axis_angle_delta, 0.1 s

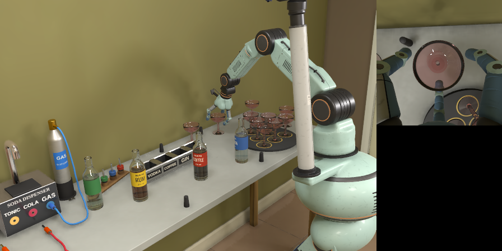R 673 -29 85, 41 -3 -91, -37 -92 -14, 93, tips 0 -63 147, 52 30 147, -36 20 147. Base. Camera -843 1147 776, 79 -51 -35, -56 -83 -6

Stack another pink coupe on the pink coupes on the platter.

position: 0.2 0.0 -0.5; rotation: -0.11 -0.98 0.14 0.2; thumb: 0.0 0.1 -0.1; index: 0.0 0.0 0.0; middle: 0.0 0.0 0.0
base: 0.0 0.0 0.0
